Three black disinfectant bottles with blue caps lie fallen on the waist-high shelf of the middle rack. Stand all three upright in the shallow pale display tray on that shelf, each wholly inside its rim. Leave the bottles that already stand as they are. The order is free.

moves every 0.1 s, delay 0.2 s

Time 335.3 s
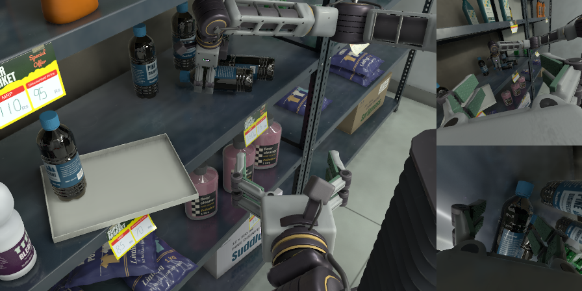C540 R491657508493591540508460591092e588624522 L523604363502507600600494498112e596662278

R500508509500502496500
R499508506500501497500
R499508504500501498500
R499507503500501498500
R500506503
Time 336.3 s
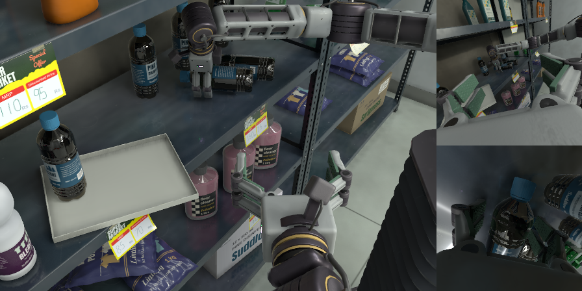C540 R490665514504591541508459591092e585623520 L523604363502507600600494498112e596662278

R501499500499500500463
hold
hold
hold
hold
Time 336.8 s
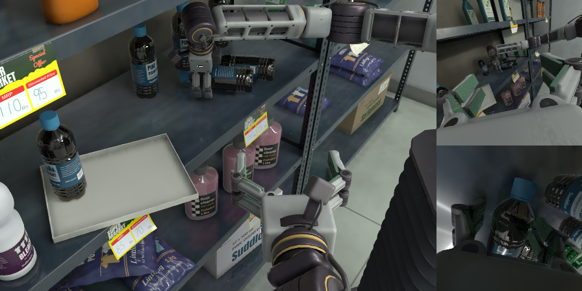C540 R490665514504591541508459591092e585623520 L523604363503507600600494498112e596662278

R502498500
hold
hold
hold
hold
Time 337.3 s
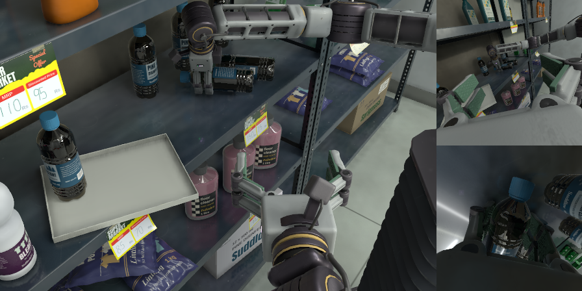C540 R490665514504591540508459591061e585623520 L523604363503507600600494498112e596662278

R501497500
R503491499
R503483497500500501500
R502475495500499503500
R499473491500497504500
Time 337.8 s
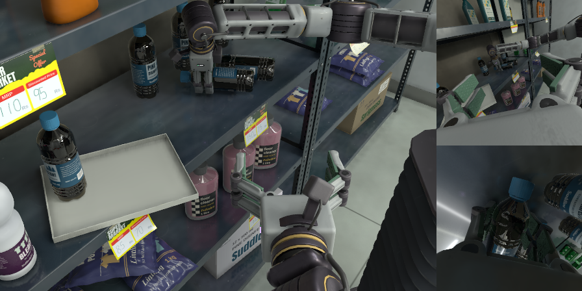C540 R491664514503591540508459591059e586622520 L523604363503508600600494498112e596662278

R495477488501496506500
R495485490501497505500
R498492495500498502500
hold
hold
